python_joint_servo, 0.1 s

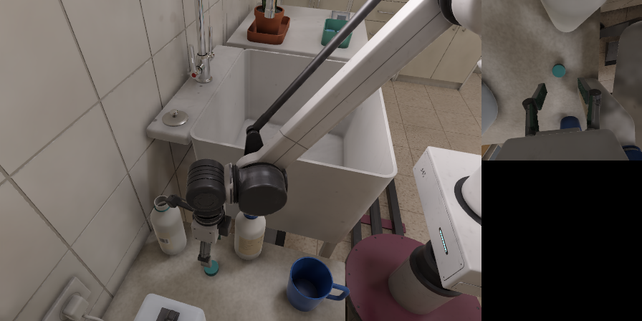R joints -19 51 145 0 90 19, 677 226 95, 1 0 -100, 0 -100 0, 65. Torso joints 179. Camera 538 527 735, 17 -69 -70, -97 -26 3
arm.servo_j([-0.335, 0.895, 2.537, 0.001, 1.564, 0.337])
arm.gripper.move(0.065)
torso.move(0.179)

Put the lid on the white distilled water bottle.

arm.servo_j([-0.336, 0.947, 2.579, 0.001, 1.566, 0.337])
